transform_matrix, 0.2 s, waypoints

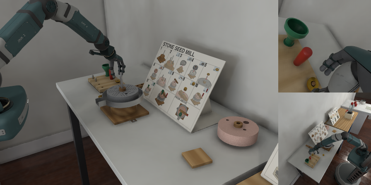R 569 463 70, 0 0 -100, 76 66 0, 41, tips 15 19 124, 23 75 125, 6 75 125. Base. Camera 365 -887 579, 21 88 -42, 97 -25 -5
matrix: -0.655 0.755 -0.001 0.569 0.755 0.655 0.000 0.463 0.001 -0.001 -1.000 0.070; gripper: 0.041; thumb: 0.015 0.019 0.124; index: 0.023 0.075 0.125; middle: 0.006 0.075 0.125
base: 0.000 0.000 0.000

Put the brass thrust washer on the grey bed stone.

matrix: -0.655 0.755 0.000 0.570 0.755 0.655 0.002 0.463 0.001 0.002 -1.000 0.039; gripper: 0.042; thumb: 0.015 0.018 0.124
